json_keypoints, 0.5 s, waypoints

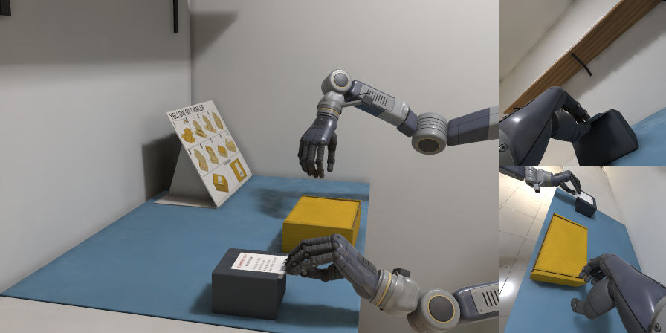R 630 -266 956, -10 -3 -99, 60 79 -8, 40, tips 15 19 124, 21 74 125, 4 74 126, -12 75 122, -27 77 109. L 758 220 899, 94 -22 -26, -25 6 -97, 0, tips 15 -38 124, 21 -51 126, 4 -51 125, -13 -50 122, -27 -50 110. Base. Camera 858 1074 1253, -2 -98 -21, -100 2 1
{"right": {"points": [641.5, -261.7, 1075.2, 612.0, -289.6, 958.4, 648.1, -241.9, 953.3], "thumb": [15.1, 19.0, 124.1], "index": [20.7, 74.1, 124.9], "middle": [3.9, 74.0, 125.7], "ring": [-12.5, 75.1, 121.5], "little": [-27.4, 76.9, 109.3]}, "left": {"points": [645.3, 247.0, 930.2, 755.6, 221.0, 889.3, 760.7, 219.8, 908.7], "thumb": [15.2, -38.3, 124.3], "index": [21.1, -50.8, 125.8], "middle": [4.1, -51.3, 125.5], "ring": [-13.4, -49.7, 122.2], "little": [-27.4, -50.0, 109.7]}, "base": [0.0, 0.0, 0.000]}

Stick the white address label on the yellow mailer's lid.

{"right": {"points": [640.1, -261.1, 1075.5, 611.5, -289.5, 958.4, 648.5, -241.3, 953.5], "thumb": [15.3, 19.0, 124.1], "index": [20.7, 74.2, 124.8], "middle": [3.2, 74.4, 125.8], "ring": [-12.4, 75.3, 121.5], "little": [-27.5, 77.0, 109.3]}, "left": {"points": [640.7, 249.3, 943.9, 750.6, 222.4, 902.7, 755.7, 221.1, 922.0], "thumb": [17.2, -59.1, 115.5], "index": [19.7, -38.4, 120.3], "middle": [4.3, -44.3, 122.4], "ring": [-11.9, -45.3, 120.2], "little": [-27.1, -48.4, 109.5]}, "base": [0.1, 0.0, 0.000]}
